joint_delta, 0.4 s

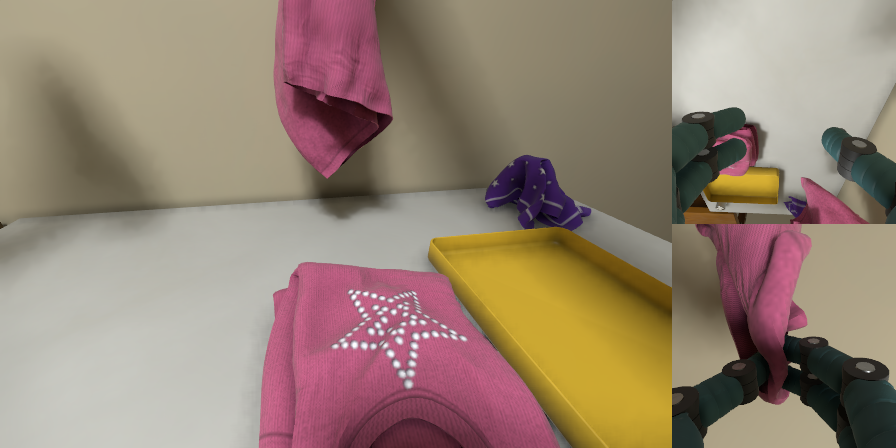R joints 117 27 -37 55 49 -102 -48, 629 -45 563, 70 1 -72, 2 100 3, 0, tips 0 -13 143, 12 0 145, -12 0 146. L joints 86 66 -50 68 -74 101 27, 540 302 304, 0 -34 -94, 100 1 0, 50, tips 0 34 145, 12 -33 146, -12 -33 146. Torso joints 482. Base. Head -9 29. Camera 199 -15 264, 87 -13 -48, -15 -99 0

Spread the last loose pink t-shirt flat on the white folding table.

R501500500503500498502500t500525486i500481488m500479487 L499503501504501500501501t500500500i500500500m500500500 B483530501
